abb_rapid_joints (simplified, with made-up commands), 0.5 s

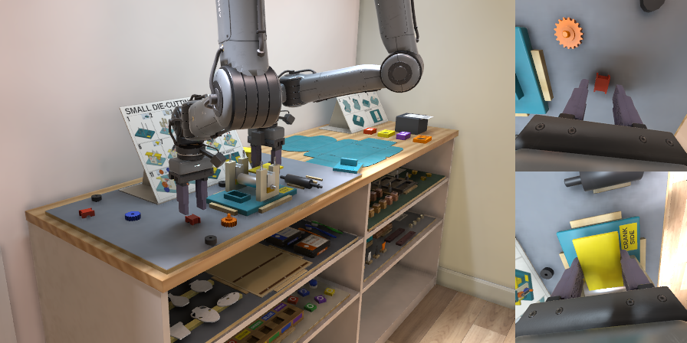R joints -18 10 -15 103 -34 -83 -38, 280 -162 925, 0 -1 -100, -100 0 0, 57. L joints -15 8 -27 96 2 -79 18, 287 115 894, 0 0 -100, 15 99 0, 40. Torso joints 774. Base. Camera -496 834 1307, 60 -74 -30, -78 -63 0
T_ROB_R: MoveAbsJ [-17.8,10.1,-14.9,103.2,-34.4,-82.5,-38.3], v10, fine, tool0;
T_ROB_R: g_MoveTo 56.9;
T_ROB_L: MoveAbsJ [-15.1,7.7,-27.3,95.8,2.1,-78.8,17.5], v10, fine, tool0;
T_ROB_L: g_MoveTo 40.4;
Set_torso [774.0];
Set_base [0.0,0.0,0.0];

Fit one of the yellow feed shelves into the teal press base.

T_ROB_R: MoveAbsJ [-17.2,11.2,-16.1,101.6,-33.6,-80.8,-37.8], v20, fine, tool0;
T_ROB_R: g_MoveTo 68.9;
Set_base [0.0,-0.1,0.0];
